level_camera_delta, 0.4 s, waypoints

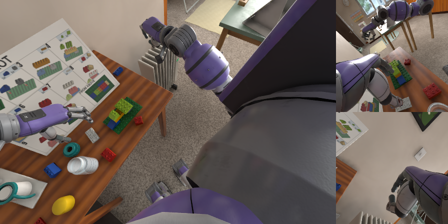R -83 375 505, -27 82 50, -59 -55 59, 1, tips 17 35 106, 18 59 108, 6 44 74, -10 40 66. L -291 399 118, 9 100 -1, -62 5 -78, 68, tips 15 -5 124, 24 -89 126, 6 -88 126, -10 -40 66. Base. Head -40 66. Camera 538, 0 91 41, 100 0 0

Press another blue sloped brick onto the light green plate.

R500500500500500500500t500500500i500500500m500500501r500500500 L453510461496445503501t500500500i500500500m500499500r500500500 B500500500
